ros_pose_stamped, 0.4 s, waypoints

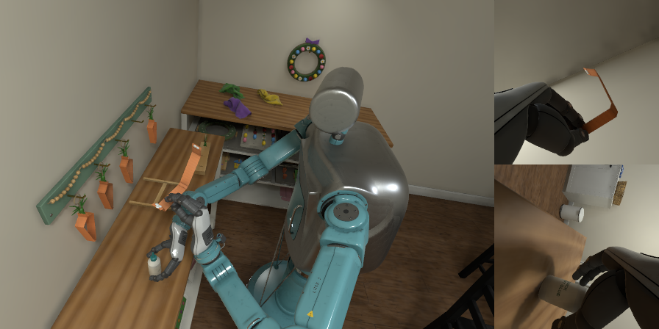R 568 240 45, 71 41 -57, -50 86 0, 65, tips 15 7 125, 22 86 126, 4 87 126. L 507 232 337, 89 -38 25, 25 -6 -97, 0, tips 16 -41 122, 20 -50 124, 5 -53 123. Base. Camera 361 673 825, -3 -79 -62, -99 -8 14
right_pose: {position: {x: 0.5682, y: 0.2403, z: 0.0451}, orientation: {x: -0.231, y: 0.854, z: 0.121, w: 0.450}}
right_gripper: {position: 0.0648}
right_thumb: {thumb_x: 0.0148, thumb_y: 0.0066, thumb_z: 0.1248}
right_index: {index_x: 0.0216, index_y: 0.0861, index_z: 0.1257}
right_middle: {middle_x: 0.0039, middle_y: 0.0868, middle_z: 0.1257}
left_pose: {position: {x: 0.5070, y: 0.2321, z: 0.3372}, orientation: {x: -0.326, y: 0.516, z: -0.650, w: 0.453}}
left_gripper: {position: 0.0000}
left_thumb: {thumb_x: 0.0156, thumb_y: -0.0414, thumb_z: 0.1223}
left_index: {index_x: 0.0204, index_y: -0.0503, index_z: 0.1237}
left_middle: {middle_x: 0.0048, middle_y: -0.0529, middle_z: 0.1233}
base: {forward: 0.0000, left: 0.0000, turn_left: 0.000}

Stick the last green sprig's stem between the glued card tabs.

right_pose: {position: {x: 0.5527, y: 0.1767, z: 0.0949}, orientation: {x: -0.187, y: 0.890, z: 0.140, w: 0.392}}
right_gripper: {position: 0.0577}
right_thumb: {thumb_x: 0.0148, thumb_y: 0.0109, thumb_z: 0.1248}
right_index: {index_x: 0.0206, index_y: 0.0830, index_z: 0.1257}
right_middle: {middle_x: 0.0039, middle_y: 0.0836, middle_z: 0.1257}
left_pose: {position: {x: 0.5069, y: 0.2319, z: 0.3375}, orientation: {x: -0.326, y: 0.516, z: -0.650, w: 0.453}}
left_gripper: {position: 0.0003}
left_thumb: {thumb_x: 0.0266, thumb_y: -0.0737, thumb_z: 0.1027}
left_index: {index_x: 0.0194, index_y: -0.0288, index_z: 0.1114}
left_middle: {middle_x: 0.0049, middle_y: -0.0454, middle_z: 0.1192}
base: {forward: 0.0000, left: 0.0002, turn_left: 0.000}
